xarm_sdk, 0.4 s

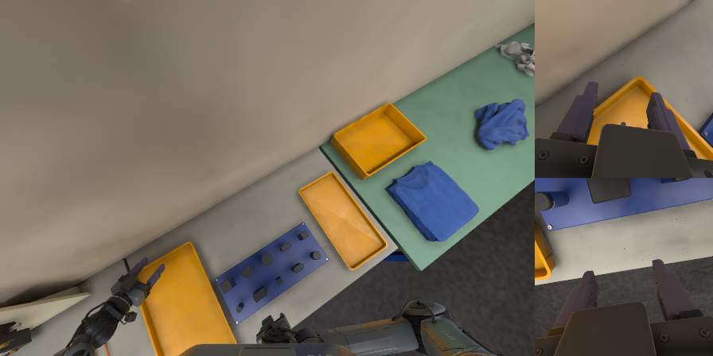R 12 -20 161, 0 0 -100, 52 -85 0, 65. L 194 405 170, 75 -25 -62, -31 -95 0, 59. Base. Head 0 69. Camera 216 0 970, 36 0 -93, 0 -100 0
right.set_servo_cartesian([12.3, -20.4, 160.6, -179.9, 0.0, 31.6])
right.set_gripper_position(585)
left.set_servo_cartesian([193.8, 405.4, 170.4, 179.9, -51.9, -18.1])
left.set_gripper_position(531)
base.move(0.0, 0.0, 0.0)
head.move(0.0, 68.8)

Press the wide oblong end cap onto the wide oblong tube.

finish()
